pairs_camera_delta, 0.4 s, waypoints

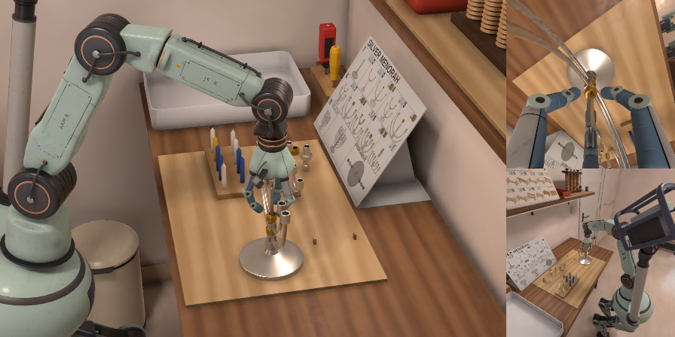R 40 78 1796, 1 84 54, -64 -41 65, 36, tips 0 -26 147, 23 13 147, -22 13 147. Base. Camera 1201, 0 -84 -54

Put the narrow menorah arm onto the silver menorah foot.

position x=+1 y=-88 z=-32 grip=+14 thumb thumb_x=+0 thumb_y=-8 thumb_z=+0 index index_x=+6 index_y=+3 index_z=+0 middle middle_x=-7 middle_y=+3 middle_z=+0
